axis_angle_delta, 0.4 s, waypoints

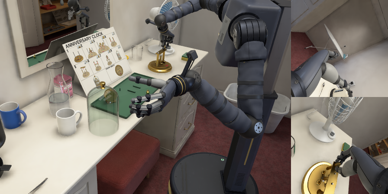R 376 -511 137, 0 0 -100, -48 -88 0, 10, tips 13 34 125, 24 59 125, 6 60 126, -10 43 56, -22 42 51. L 448 561 389, 97 20 12, 19 -98 10, 96, tips 15 12 123, 21 -106 124, 4 -106 125, -13 -107 122, -28 -104 102. Camera 373 1229 762, 5 -86 -51, -99 -9 5

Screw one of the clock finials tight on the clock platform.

right position: -0.1 0.0 0.0; rotation: 0.48 0.28 0.84 0.2; gripper: 2.2; thumb: 0.1 -0.7 0.0; index: 0.0 0.7 0.0; middle: 0.0 0.6 0.0; ring: 0.0 -0.1 0.2; little: 0.0 -0.1 0.2
left position: -0.1 0.1 0.0; rotation: -0.12 -0.41 -0.90 0.2
